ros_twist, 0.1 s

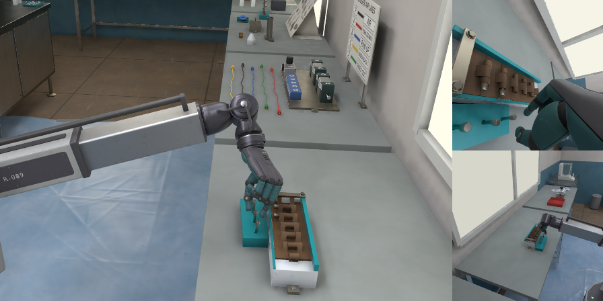R 408 -652 969, -42 8 -91, -20 -98 0, 7, tips 15 29 122, 15 66 122, 6 37 87, -8 31 78, -18 32 71. Base. Camera -461 -1048 1583, 78 44 -44, 50 -86 4

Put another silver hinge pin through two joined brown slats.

twist: {linear: {x: 0.001, y: -0.012, z: -0.040}, angular: {x: 0.00, y: 0.00, z: 0.00}}
gripper: {position: 0.007}
thumb: {thumb_x: 0.000, thumb_y: 0.000, thumb_z: 0.000}
index: {index_x: 0.000, index_y: 0.000, index_z: 0.000}
middle: {middle_x: 0.000, middle_y: 0.000, middle_z: 0.000}
ring: {ring_x: 0.000, ring_y: 0.000, ring_z: 0.000}
little: {little_x: 0.000, little_y: 0.000, little_z: 0.000}
cmd_vel: {linear: {x: 0.000, y: 0.000}, angular: {z: 0.00}}
